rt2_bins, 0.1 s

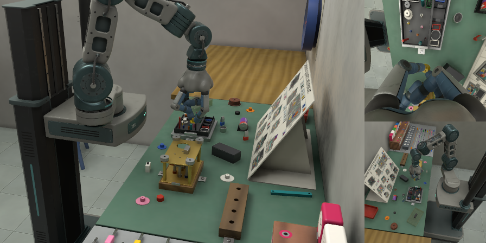R 382 -13 102, -1 -1 -100, 78 -62 0, 8, tips 0 -13 157, -23 0 98, 0 14 157, -21 0 124. Base. Camera 650 -1205 617, -23 89 -40, 97 26 2

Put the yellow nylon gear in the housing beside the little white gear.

0 119 144 123 129 128 133 255 128 128 128 128 128 128 128 128 128 128 128 128 128 128 128
